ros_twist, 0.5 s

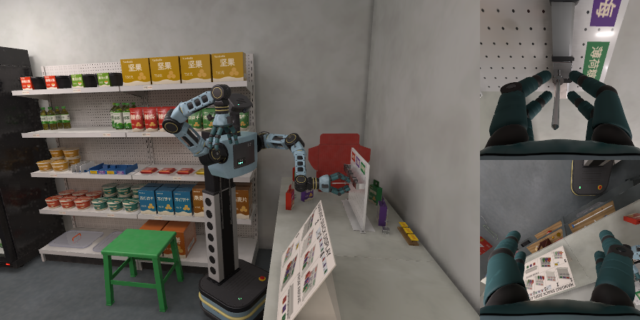R 302 -366 462, 0 0 -100, 0 100 0, 112, tips 19 -66 131, 19 66 131, -19 66 131, -19 -66 131. L 690 86 221, 87 50 2, -2 -1 100, 25, tips 19 21 131, 19 -21 131, -19 -21 131, -19 20 131. Base. Camera 1150 -1254 701, -63 74 -25, 77 64 -4

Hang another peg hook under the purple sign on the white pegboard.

right_twist: {linear: {x: -0.001, y: 0.000, z: 0.000}, angular: {x: 0.00, y: 0.00, z: 0.00}}
right_gripper: {position: 0.112}
right_thumb: {thumb_x: 0.000, thumb_y: 0.000, thumb_z: 0.000}
right_index: {index_x: 0.000, index_y: 0.000, index_z: 0.000}
right_middle: {middle_x: 0.000, middle_y: 0.000, middle_z: 0.000}
right_ring: {ring_x: 0.000, ring_y: 0.000, ring_z: 0.000}
left_twist: {linear: {x: -0.180, y: -0.089, z: 0.001}, angular: {x: -0.21, y: 0.22, z: 0.11}}
left_gripper: {position: 0.025}
left_thumb: {thumb_x: 0.000, thumb_y: 0.000, thumb_z: 0.000}
left_index: {index_x: 0.000, index_y: 0.000, index_z: 0.000}
left_middle: {middle_x: 0.000, middle_y: 0.000, middle_z: 0.000}
left_ring: {ring_x: 0.000, ring_y: 0.000, ring_z: 0.000}
cmd_vel: {linear: {x: 0.000, y: 0.000}, angular: {z: 0.000}}
